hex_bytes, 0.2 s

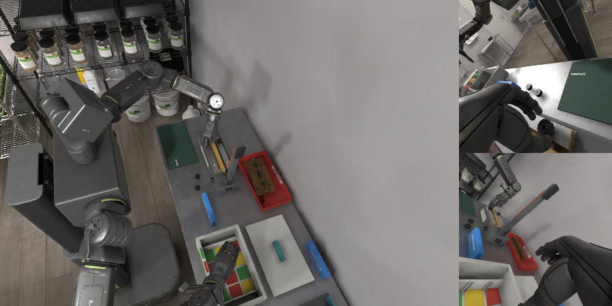R 42 937 267, 17 89 42, 34 -45 83, 81, tips 13 -11 103, 18 89 104, 3 89 105, -11 90 102, -24 88 86. L -36 1028 825, 0 100 0, 27 0 96, 31, tips 13 -17 104, 20 -61 105, 5 -61 106, -8 -33 56, -18 -32 50. Base. Camera 1978, 5 80 59, 100 -7 0

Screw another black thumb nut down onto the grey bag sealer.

8008008008008008000008008008008008008008008008008008008008008008008256627F27FC8073789BE800800800800800800800800800800800800800800800800800800
